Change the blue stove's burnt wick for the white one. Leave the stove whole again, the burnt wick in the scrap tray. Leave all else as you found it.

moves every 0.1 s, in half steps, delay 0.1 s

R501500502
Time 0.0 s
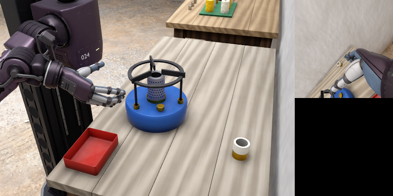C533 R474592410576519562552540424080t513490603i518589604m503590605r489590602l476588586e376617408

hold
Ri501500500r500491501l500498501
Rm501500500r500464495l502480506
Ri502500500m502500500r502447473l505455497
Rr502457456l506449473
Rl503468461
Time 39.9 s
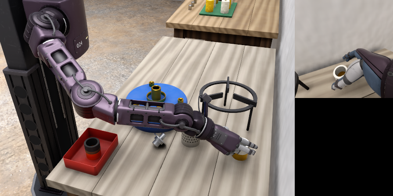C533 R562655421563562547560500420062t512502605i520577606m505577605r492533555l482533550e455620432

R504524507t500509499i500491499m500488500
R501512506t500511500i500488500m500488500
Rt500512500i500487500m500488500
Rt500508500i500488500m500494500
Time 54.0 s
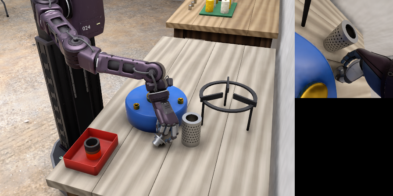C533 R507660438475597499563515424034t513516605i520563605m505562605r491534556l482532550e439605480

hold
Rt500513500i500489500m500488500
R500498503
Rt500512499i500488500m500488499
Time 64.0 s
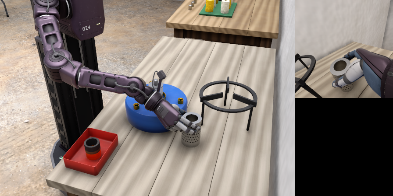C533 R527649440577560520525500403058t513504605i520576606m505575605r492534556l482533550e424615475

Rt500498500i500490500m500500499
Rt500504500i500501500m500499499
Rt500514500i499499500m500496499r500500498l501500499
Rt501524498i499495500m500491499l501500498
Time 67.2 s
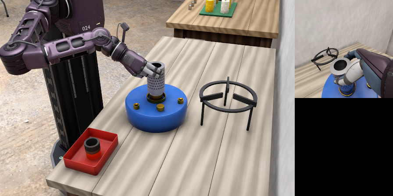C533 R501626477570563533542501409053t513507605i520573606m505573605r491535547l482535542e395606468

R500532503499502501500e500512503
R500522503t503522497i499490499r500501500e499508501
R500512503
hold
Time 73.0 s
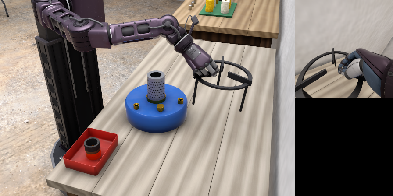C533 R542615466556579523538500408000t513532604i520544605m505544604r492533550l482533544e438591477

R386462516502476496500
R384470517503476497500t506537476r500501499l500501499e379496458
R381482517503474497500e374498467
R381498517503474497500
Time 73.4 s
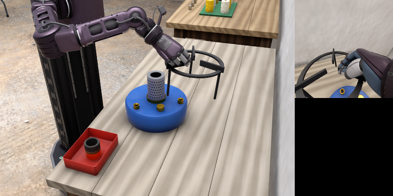C533 R519609468554578533552500414000t513532604i520545605m505544604r492534548l482535543e414591468

R389514516503476497500
R408522515503480497500r499501499
R433522512503486497500
R458514508501490499500
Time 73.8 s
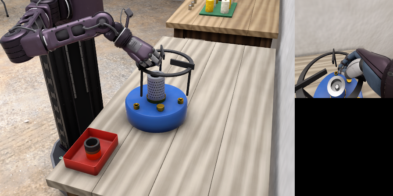C533 R498612471549576542564500423000t513532604i520545605m505544604r491535547l482535542e395594467

R481506506
Rm499484490r500501500
R500498503501500499500
hold
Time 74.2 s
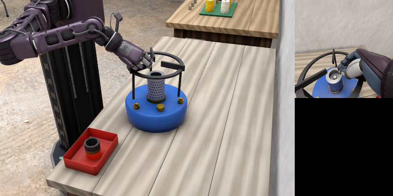C533 R495614472548576543566500425000t513532604i520545605m505544604r491536547l482535542e392595467

hold
R500498503500496494500
R503502503500494492500
R501508501499494493500
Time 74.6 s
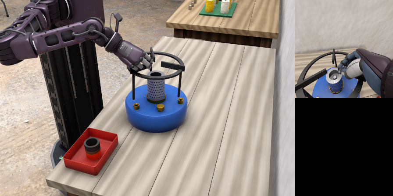C533 R495614472549575544567499426000t513532604i520545605m505544604r491536547l482535542e391596467

R500514503500496494500
R500522503
R500524503
R500522503
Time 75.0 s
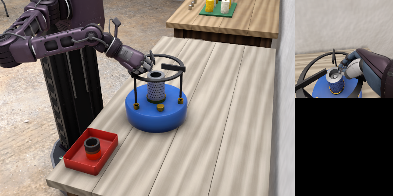C533 R496618472550574545569497428000t513532604i520545605m505544604r491536547l482535542e390598467

R498520504
R498512504
hold
hold
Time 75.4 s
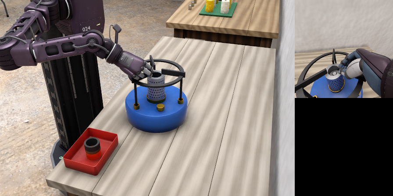C533 R496622472550574545569497428000t513532604i520545605m505544604r491536547l482535542e390599468

R500498503500500500500t503529485i496485493m499488494
R500496503t501511496i499495498m500496498
R500494503t500499500i499501500m499501500
R500490503499500499500t499497500i499503500m498503500
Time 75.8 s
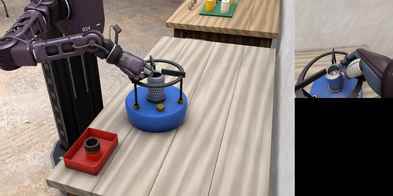C533 R496621472550574545569497428003t513529604i520546605m505545605r491536547l482535542e390599468

R500474503t500496500i500505500m499505500
R497458500500502500500t500485500i500517500m499518500r500500503l500498502e499476499
R488446481504510499500t500474500i500523501m500524501r500499503l500498504
R480440459507518496500t500473500i500528500m500526501r500498506l500499503
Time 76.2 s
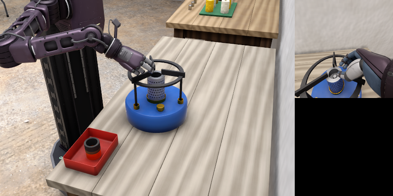C533 R495614470552573544567497426032t512516605i521561606m504561605r492535549l482533544e389596467

R470438439507526493500m501520500r500499504l500500505
R466440431509528492500i499511499r500500503
R471452443507524493500r500500502
R481466461507518496500
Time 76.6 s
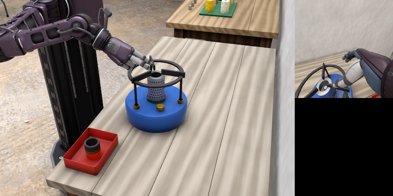C533 R488602456563568538552499414070t512498604i520580605m505581605r492534554l482533549e384592468

R493482483r500500501
R498492494r500500501
hold
hold
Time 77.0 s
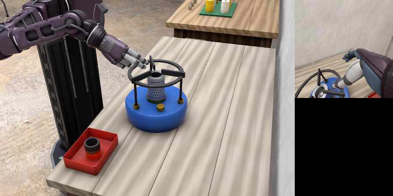C533 R488600455564567537550500413071t512497604i520581605m505581605r492534555l482533550e384592468

hold
hold
Rl500500501
R503500503
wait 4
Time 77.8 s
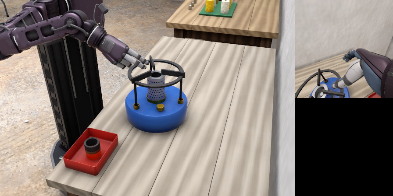C533 R488601455564567537550500413071t512497604i520581605m505581605r492534555l482533550e384592468

hold
hold
hold
hold
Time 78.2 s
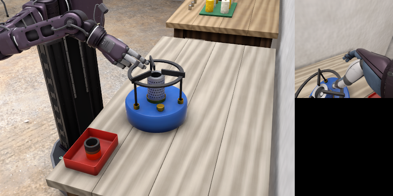C533 R488601455564567537550500413071t512497604i520581605m505581605r492534555l482533550e384592468

hold
hold
hold
hold
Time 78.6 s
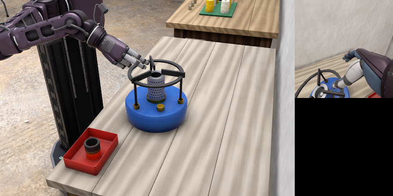C533 R488601455564567537550500413071t512497604i520581605m505581605r492534555l482533550e384592468

done
